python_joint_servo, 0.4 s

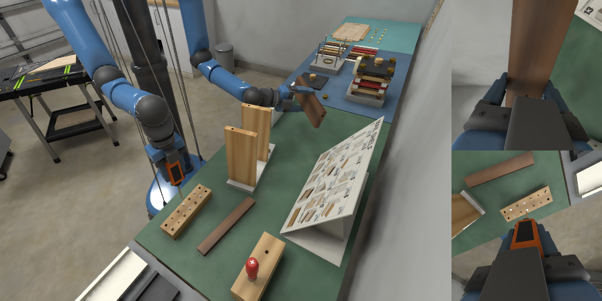R joints -20 32 72 0 -104 0, 590 -29 1023, 0 0 -100, 34 -94 0, 46. L joints 21 -4 89 -79 -56 -4, 429 545 1019, 22 96 -20, -8 -19 -98, 75. Torso joints 831. Base. Camera 1092 -9 1557, -69 21 -70, 35 93 -7
right.servo_j([-0.351, 0.561, 1.249, -0.002, -1.808, 0.003])
right.gripper.move(0.046)
left.servo_j([0.368, -0.078, 1.558, -1.388, -0.973, -0.062])
left.gripper.move(0.075)
torso.move(0.831)
base.move(0.000, 0.000, 0.000)

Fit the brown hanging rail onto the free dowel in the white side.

right.servo_j([-0.351, 0.559, 1.254, -0.002, -1.812, 0.003])
right.gripper.move(0.037)
left.servo_j([0.324, -0.183, 1.543, -1.654, -0.834, -0.283])
left.gripper.move(0.065)
